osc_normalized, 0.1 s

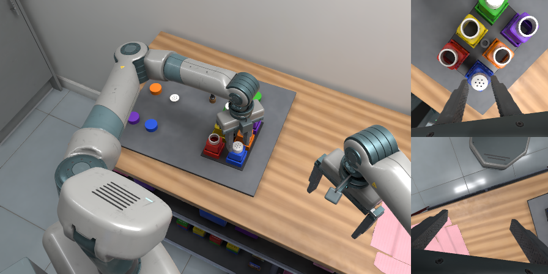R 509 -115 1098, 0 0 -100, 0 100 0, 128. L 530 248 906, -1 0 -100, 98 -21 -1, 46. Base. Camera 68 -253 1958, 31 46 -83, 81 -59 -2

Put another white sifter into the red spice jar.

[0.000, 0.000, 0.000, 0.000, 0.000, 0.000, -1.00, 0.069, 0.087, 0.043, -0.001, 0.003, 0.014, 0.22, 0.000, 0.000, 0.000]
